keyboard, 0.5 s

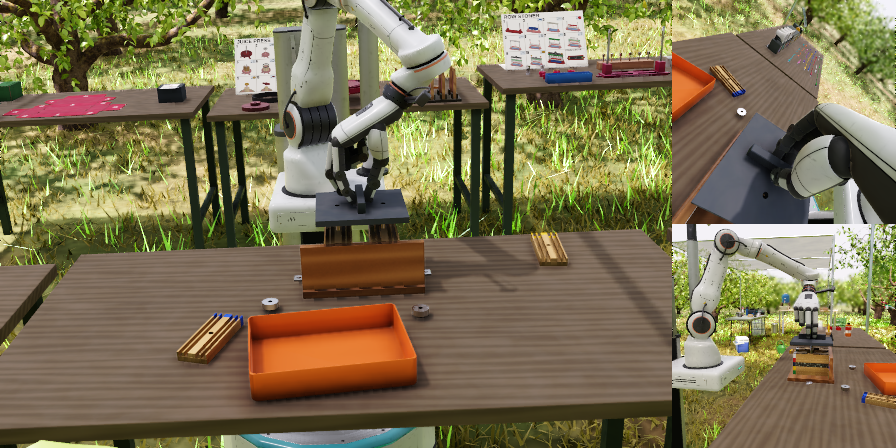R 25 485 1509, 0 100 0, -100 0 0, 10, tips 22 52 177, 34 83 178, 9 83 178, -14 60 80, -31 59 72. Base. Camera 667, -2 34 94, 100 5 0

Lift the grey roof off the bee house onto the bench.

> a9 r10 x10
